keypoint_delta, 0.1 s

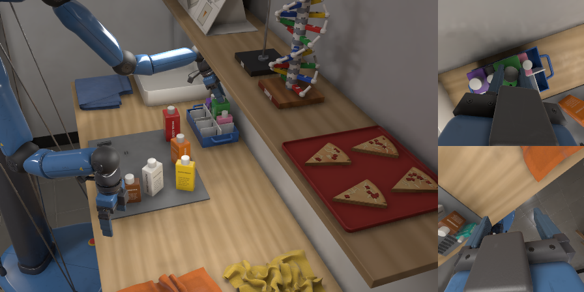R -270 939 896, 0 100 0, -18 0 -98, 94. L 48 964 1674, 45 89 -7, -17 1 -99, 31. Base. Camera 1133, 2 59 81, 100 -4 0

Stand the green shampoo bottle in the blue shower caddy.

R499500500 L499503500498500485504500515 B500500500
